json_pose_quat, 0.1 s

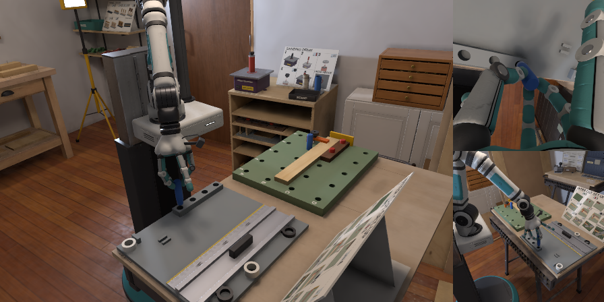R 419 -225 982, 27 -18 -95, -55 -84 0, 17, tips 0 -15 146, 100 -33 140, 10 15 147, -9 13 146, -97 -32 142. Base. Camera 1155 -700 1523, -65 60 -46, 70 72 -5
{"arm": {"position": [0.419, -0.225, 0.982], "rotation": [0.047, 0.946, -0.281, 0.158], "gripper": 0.017, "thumb": [0.000, -0.015, 0.146], "index": [0.100, -0.033, 0.140], "middle": [0.010, 0.015, 0.147], "ring": [-0.009, 0.013, 0.146], "little": [-0.097, -0.032, 0.142]}, "base": [0.000, 0.000, 0.000]}

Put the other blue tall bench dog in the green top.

{"arm": {"position": [0.434, -0.206, 0.992], "rotation": [0.043, 0.949, -0.264, 0.165], "gripper": 0.002, "thumb": [0.000, 0.013, 0.126], "index": [0.100, -0.032, 0.141], "middle": [-0.005, -0.008, 0.129], "ring": [0.005, -0.008, 0.129], "little": [-0.099, -0.033, 0.140]}}
